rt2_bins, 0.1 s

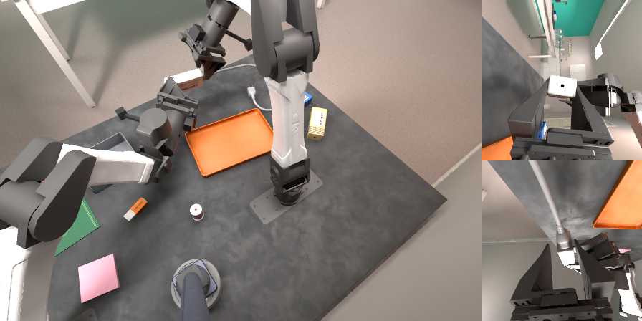R 449 -298 132, 15 56 -81, -99 2 -16, 45. L 450 -190 126, 70 -72 2, -18 -15 97, 45. Camera -104 -39 630, 43 -30 -85, -57 -82 0

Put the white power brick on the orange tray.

0 129 128 131 128 128 129 104 128 128 128 128 128 128 137
